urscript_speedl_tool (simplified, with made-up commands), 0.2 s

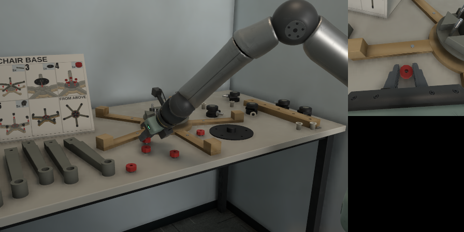R -89 399 1047, -52 65 56, 70 -5 71, 28. Camera 427, 0 30 95, 100 -1 0

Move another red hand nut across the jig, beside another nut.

speedl(in_tool([0.000, 0.000, 0.000, 0.00, 0.00, 0.00]), a=5)
rq_move(141)
